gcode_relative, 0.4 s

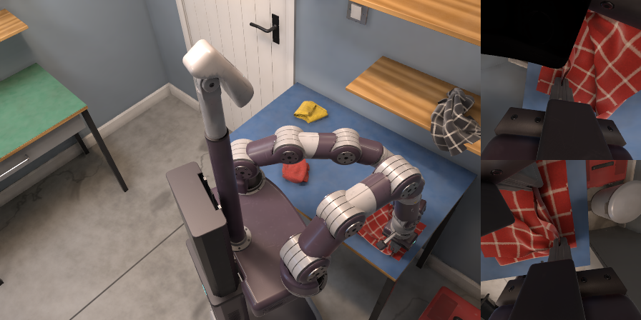R 439 -169 789, 8 2 -100, 34 -94 1, 2. L 537 -110 787, 6 -17 -98, -46 87 -18, 2. Base. Camera -210 -591 2066, 21 62 -76, 90 -42 -9

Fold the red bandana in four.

T1 G91 G1 X0.7 Y1.6 Z-0.1 A0.0 B0.0 C0.0 S0.0
T2 G91 G1 X0.3 Y0.3 Z-0.1 A0.0 B0.0 C0.0 S0.0
